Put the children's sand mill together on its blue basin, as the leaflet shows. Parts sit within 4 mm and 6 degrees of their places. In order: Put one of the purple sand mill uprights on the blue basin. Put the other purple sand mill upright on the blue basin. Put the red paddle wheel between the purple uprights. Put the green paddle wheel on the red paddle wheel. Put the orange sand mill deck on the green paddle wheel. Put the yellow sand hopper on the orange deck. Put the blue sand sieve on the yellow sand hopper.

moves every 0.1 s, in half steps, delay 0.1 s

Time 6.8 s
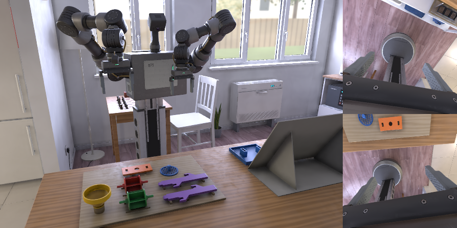C518 R443555508500600500410500457110e391481542 L514576585500600500410500457110e572483599

hold
B500500503
B500500510
B501500520
L503500501 B501500531
R504500500 B501500541
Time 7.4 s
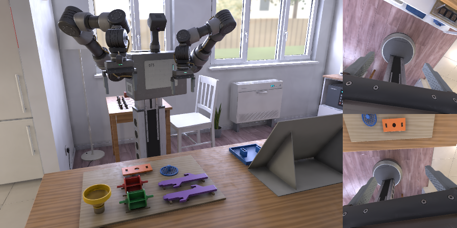C518 R449555507500600500412500453110e394481540 L517575587500600500412500453110e573483602

B501500549
R504498503 B501500556
L501500502 B502500564
R503498501 B502500569
B502500574
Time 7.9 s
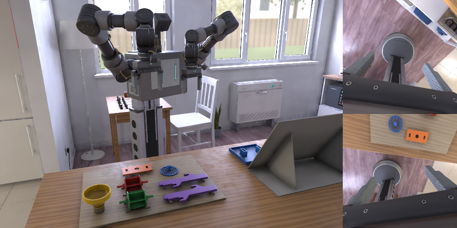C518 R480555505500600500423500436110e417481526 L530576597500600500423500436110e581483622

R503500501 L501500502 B502500578
B502500580
B502500580
B502500581
B502500578
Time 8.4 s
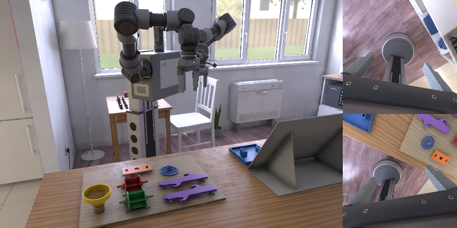C518 R523555514500600500445500416110e457481516 L544576616500600500445500416110e585483655

B502500575
B502500572
B502500566
B502500559
B501500551
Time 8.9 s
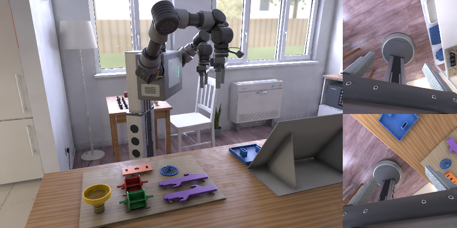C518 R559555532500600500469500405110e495481516 L551576636500600500469500405110e581483685

R496500497 B501500543
B501500534
B501500523
L499500498 B500500514
R498500496 L498500496
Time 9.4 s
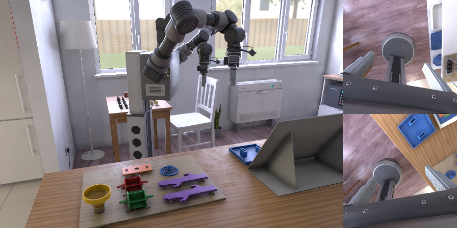C518 R573555544500600500482500402110e515481521 L552576647500600500482500402110e575483701

hold
hold
hold
hold
R493506488500500500460e488498495
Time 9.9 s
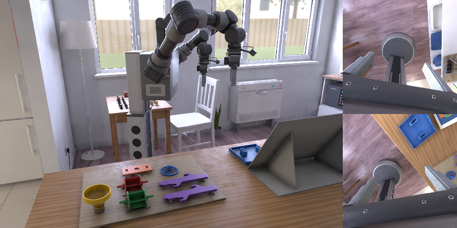C518 R574555544500600500483500402110e516481521 L552576647500600500483500402110e574483701

R484516470499498498460e473496488
R470532441502496495460e447502470
R460544419502494492469e433522448
R452550405505490488500e419536435
R451552404504488486500e410546433
